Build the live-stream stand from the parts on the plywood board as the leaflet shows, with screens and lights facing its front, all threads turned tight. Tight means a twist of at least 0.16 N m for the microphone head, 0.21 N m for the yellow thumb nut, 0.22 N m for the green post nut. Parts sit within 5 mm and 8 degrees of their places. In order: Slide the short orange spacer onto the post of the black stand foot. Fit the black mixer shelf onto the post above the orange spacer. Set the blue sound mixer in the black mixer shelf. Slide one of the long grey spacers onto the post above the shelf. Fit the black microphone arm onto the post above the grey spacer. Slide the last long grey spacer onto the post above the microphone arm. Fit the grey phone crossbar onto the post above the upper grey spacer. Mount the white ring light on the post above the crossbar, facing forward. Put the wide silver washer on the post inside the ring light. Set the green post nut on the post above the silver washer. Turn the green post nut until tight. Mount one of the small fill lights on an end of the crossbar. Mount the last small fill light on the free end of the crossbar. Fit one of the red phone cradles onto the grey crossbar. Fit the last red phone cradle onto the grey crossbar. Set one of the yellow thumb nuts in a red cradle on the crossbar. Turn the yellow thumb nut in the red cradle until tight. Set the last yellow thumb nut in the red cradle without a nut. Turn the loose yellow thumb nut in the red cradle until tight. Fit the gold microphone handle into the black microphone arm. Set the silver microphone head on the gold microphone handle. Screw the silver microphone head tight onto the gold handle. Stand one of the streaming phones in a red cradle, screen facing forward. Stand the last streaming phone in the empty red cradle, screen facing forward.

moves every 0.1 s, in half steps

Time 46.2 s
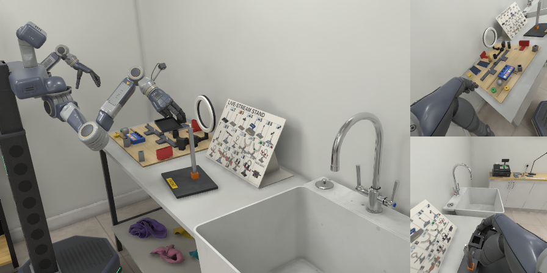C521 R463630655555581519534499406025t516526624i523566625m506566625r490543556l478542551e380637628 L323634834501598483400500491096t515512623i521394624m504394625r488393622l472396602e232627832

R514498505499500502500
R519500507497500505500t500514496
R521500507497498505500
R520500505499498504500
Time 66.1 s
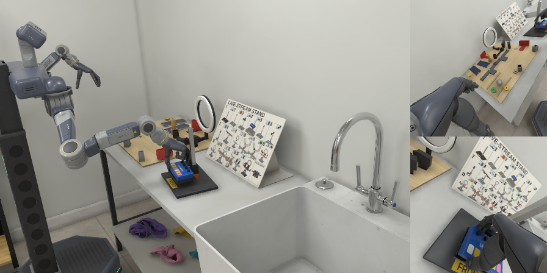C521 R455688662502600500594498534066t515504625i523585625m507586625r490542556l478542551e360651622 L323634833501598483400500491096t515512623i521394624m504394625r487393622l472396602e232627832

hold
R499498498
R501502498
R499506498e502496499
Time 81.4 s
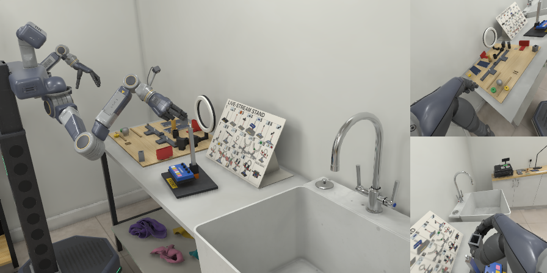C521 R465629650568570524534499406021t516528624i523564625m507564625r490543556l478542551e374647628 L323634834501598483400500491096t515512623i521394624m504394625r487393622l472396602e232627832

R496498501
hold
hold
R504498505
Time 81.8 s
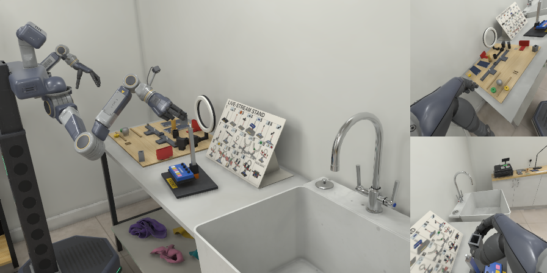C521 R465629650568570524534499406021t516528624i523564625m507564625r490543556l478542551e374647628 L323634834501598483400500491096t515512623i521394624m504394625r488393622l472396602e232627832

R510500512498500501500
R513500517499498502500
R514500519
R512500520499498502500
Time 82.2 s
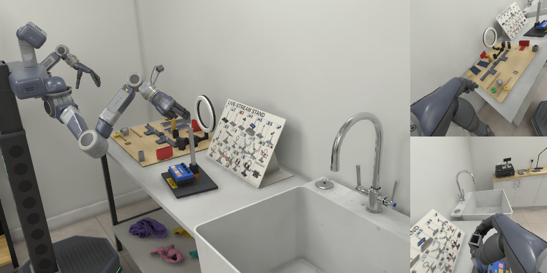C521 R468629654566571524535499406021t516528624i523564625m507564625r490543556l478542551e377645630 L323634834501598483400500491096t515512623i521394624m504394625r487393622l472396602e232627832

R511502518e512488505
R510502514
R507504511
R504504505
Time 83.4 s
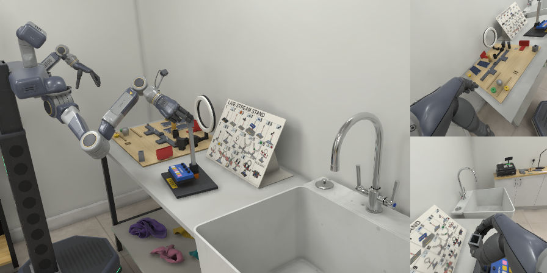C521 R471635657566571524536499407021t516528624i523564625m507564625r490543556l478542551e379647632 L323634834501598483400500491096t515512623i521394624m504394625r488393622l472396602e232627832

R498510499
R498510499
R498510499
R498510499
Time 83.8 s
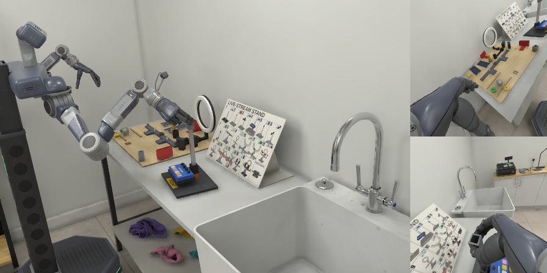C521 R471638657566571524535499407021t515528624i523564625m507564625r490543556l478542551e377649632 L323634834501598483400500491096t515512623i521394624m504394625r487393622l472396602e232627832

R498508501
R498510501
R498512499
R498514499e493504496
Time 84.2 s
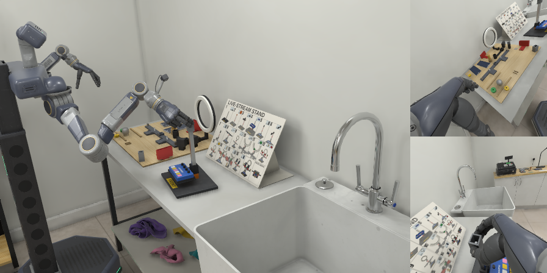C521 R471640657566571524536499407021t515528624i523564625m507564625r490543556l478542551e376651633 L323634834501598483400500491096t515512623i521394624m504394625r487393622l472396602e232627832

R498518499
R499524498
R499530498
R498540499
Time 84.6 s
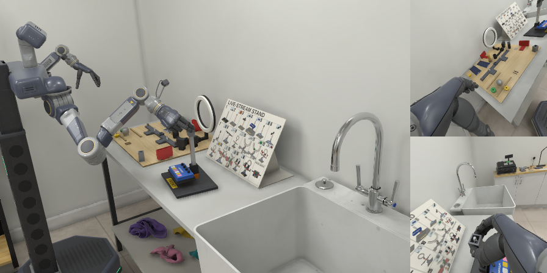C521 R471646657566571524536499407021t515528624i523564625m507564625r490543556l478542551e374654633 L323634834501598483400500491096t515512623i521394624m504394625r487393622l472396602e232627832

R498550499
R499562498e474532505
R499574498e469536507
R498584499500500500500e464542514
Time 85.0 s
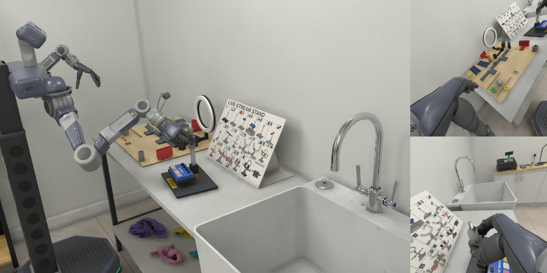C521 R471661657566571524536499407021t515528624i523564625m507564625r490543556l478542551e369661634 L322634834501598483400500491096t515512623i521394624m504394625r487393622l472396602e232627832

R498588499e465542516
R498572499
R499552498
R499534498
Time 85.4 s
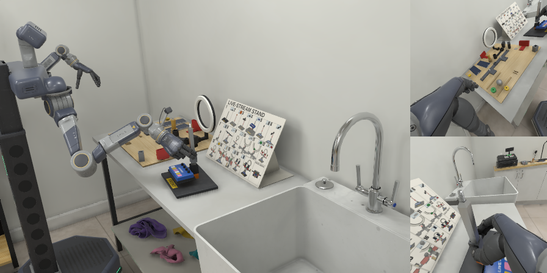C521 R471676657566571524536499407021t515528624i523564625m507564625r490543556l478542551e362669638 L323634834501598483400500491096t515512623i521394624m504394625r487393622l472396602e232627832

R498520499
R498508499
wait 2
Rt500511498i500495499m500495498
R499500498t500504499i500498499m500498499
Rt500499500i500501500m500501500
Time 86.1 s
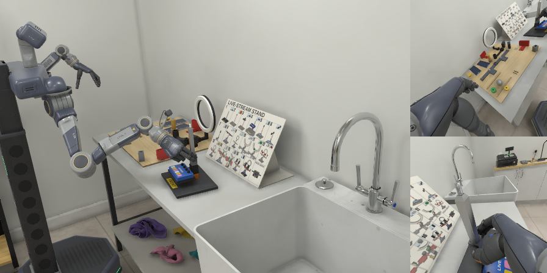C521 R471678657566571524536499407022t515527625i523564625m507564625r490543556l478542551e361670638 L323634834501598483400500491096t515512623i521394624m504394625r487393622l472396602e232627832

Rt500498500i500502500m500502500
Rt500497500i500504500m500504500
Rt500496500i500505500m500504500
Rt500496500i500505500m500506500r500498504l500498504
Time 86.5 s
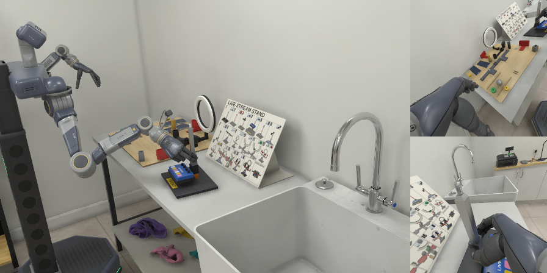C521 R471678657566571524536499407031t515523625i523569625m507568625r490543556l478542551e361670638 L323634834501598483400500491096t515512623i521394624m504394625r488393622l472396602e232627832

Rr500499504l500499503
Rt500499500r500498507l501498506
Rl501499504
R498496499r500500504l500500503
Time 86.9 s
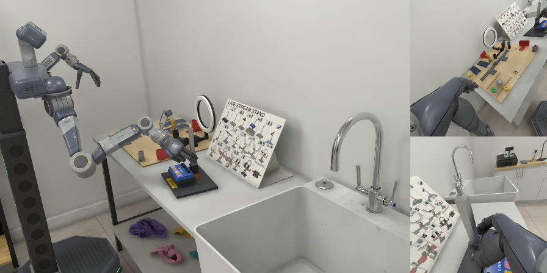C521 R471678657566571524536499407035t515522625i523571625m507572625r490541563l479539557e361670638 L323634834501598483400500491096t515512623i521394624m504394625r488393622l472396602e232627832

R491492496r500500502l500500502
R484484494r500500502l500500502
R479478493
R476474490e490492486
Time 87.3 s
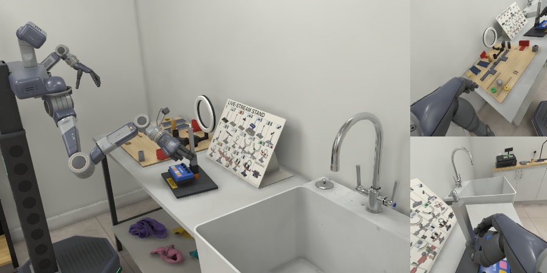C521 R467674656566571524536499407035t515522625i523571625m507572625r490541565l478539559e360671638 L323634834501598483400500491096t515512623i521394624m504394625r487393622l472396602e232627832

R472470489r500500501
R468466488
R472470489
R481478491
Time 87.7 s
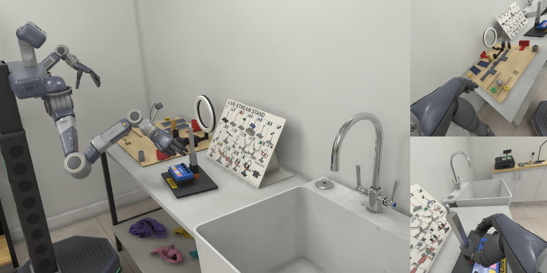C521 R462668654566571524536499407035t515522625i523571625m507572625r490541566l478539559e357669635 L323634834501598483400500491096t515512623i521394624m504394625r488393622l472396602e232627832

R488490495
R496496499
hold
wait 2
Lr500502500
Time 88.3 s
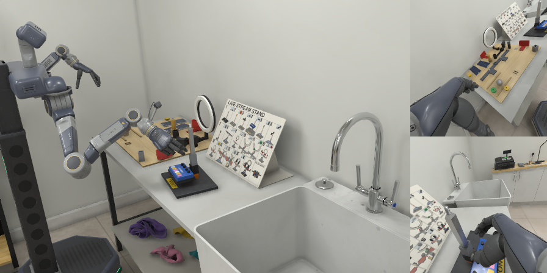C521 R461667654566571524536499407035t515522625i523571625m507572625r490541566l478539559e356669635 L323634834501598483400500491096t515512623i521394624m504394625r487393622l472396602e232627832

Li501500500m501500500r500520501l501508504
Li502500500r501552487l503537506
Lm502500500r502563458l507561486
Li502500500r502544447l506555457
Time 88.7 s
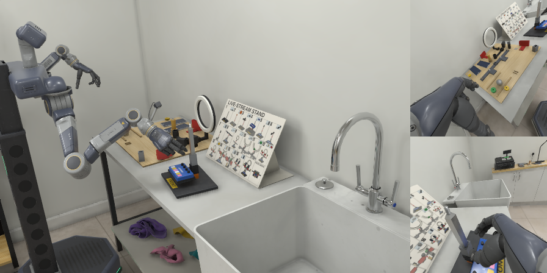C521 R461667654566571524536499407035t515522625i523571625m507572625r490541566l478539559e356669635 L323634834501598483400500491096t515512623i523394624m506394625r489454596l475447601e232627832

Lr502516459l505528452
Lr501502485l501504471
Ll500499491
R498498499500498500500 Lr500500498
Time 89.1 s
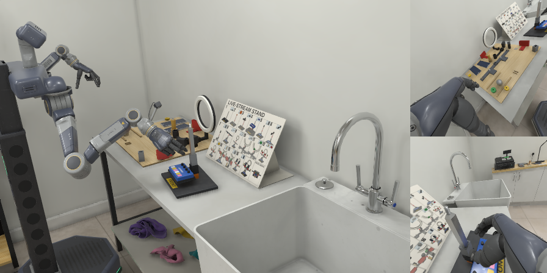C521 R461667654566571524536499407035t515522625i523571625m507572625r490541566l478539559e356669635 L323634834501598483400500491096t515512623i524395624m506394625r490461570l479461561e232627832

R491494505499494502500 Lr500499497l500500498
R480488510499488502500 Lr500499497l500500499
R471482514497480505500e483492484
R468478519498474507500e482486478
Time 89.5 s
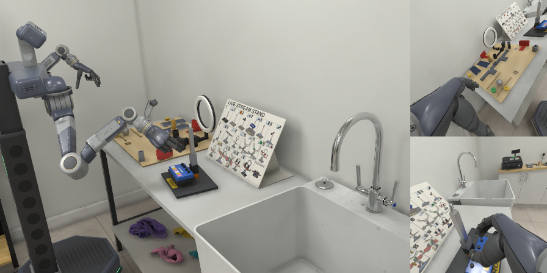C521 R456664657560574530546499411035t515522625i523571625m507572625r490541566l478539559e354669633 L323634834501598483400500491096t515512623i524395624m506394625r490460567l479461560e232627832

R467478522496470507500e482486478
R466478520496468507500e484494488
R468478519496466507500e489502497
R470480519494464508500e495506504
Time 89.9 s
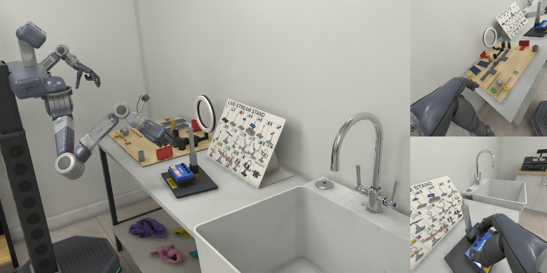C521 R449660662547578541567499426035t515522625i523571625m507572625r490541566l478539559e351667630 L323634834501598483400500491096t515512623i524395624m506394625r490460567l479461560e232627832

R471480516493464506500e499506504
R473480516493466506500e504504505
R473482516493466506500e508502506
R476484517493466506500e512500505
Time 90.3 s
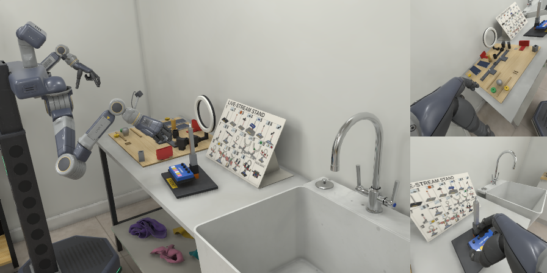C521 R442656666531582547584499446035t515522625i523571625m507572625r490541566l478539559e351668631 L323634834501598483400500491096t515512623i524395624m506394625r490460567l479461560e232627832

R476484517491466505500e514500505
R475482515491466505500e518498505
R477482515493466504500e520496505
R477484515493464504500e516490498
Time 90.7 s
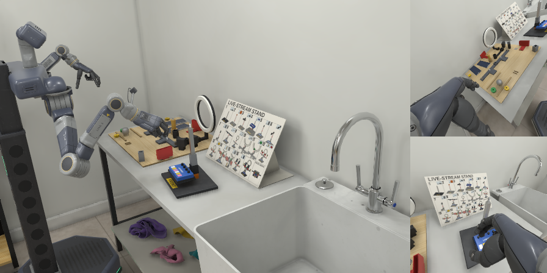C521 R437653670516586548595499470035t515522625i523571625m507572625r490541566l478539559e355668632 L323634834501598483400500491096t515512623i524395624m506394625r490460567l479461560e232627832

R476484517490464503500e511482489
R476484517490466503500e510478485
R477484515492466502500e511480487
R477484515492466500500e511480487
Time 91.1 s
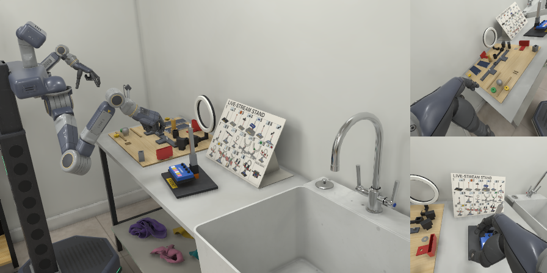C521 R431650673502590544600499496035t515522625i523571625m507572625r490541566l478539559e357663630 L323634834501598483400500491096t515512623i524395624m506394625r490460567l479461560e232627832

R476484517489466499500
R476484517490466501500
R476484517492466500500
R474484518491466498500e508474485
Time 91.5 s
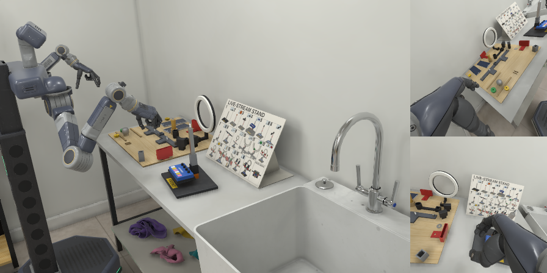C521 R426646677492593536597500523035t515522625i523571625m507572625r490541566l478539559e360659628 L323634834501598483400500491096t515512623i524395624m506394625r490460567l479461560e232627832

R474484520491466496500e508472483
R474484518491466498500e514476490
R472482518493466498500e518480497
R470482521493466496500e516482498
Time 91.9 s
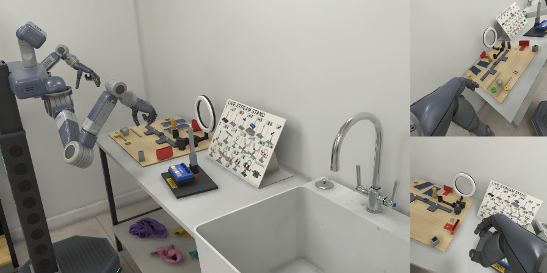C521 R420643681486595527588500547035t515522625i523571625m507572625r490541566l478539559e363654625 L323634834501598483400500491096t515512623i524395624m506394625r490460567l479461560e232627832

R468482521493466496500
R468480521493466496500
R467480522492466494500e512470490
R463478525494466493500e506462484
